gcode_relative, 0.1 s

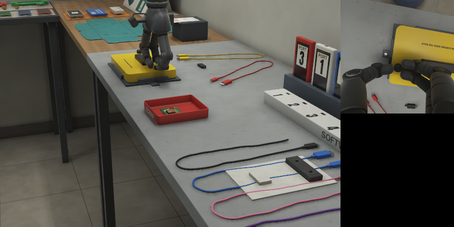R 531 -583 889, -1 0 -100, 64 77 0, 15, tips 0 -20 158, 15 18 160, -15 18 160. Base. Camera -636 -1196 1278, 83 41 -37, 44 -90 -1

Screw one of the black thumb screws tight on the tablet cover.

G91 G1 X0.3 Y-0.7 Z0.7 A-0.1 B0.3 C9.9 S15.3
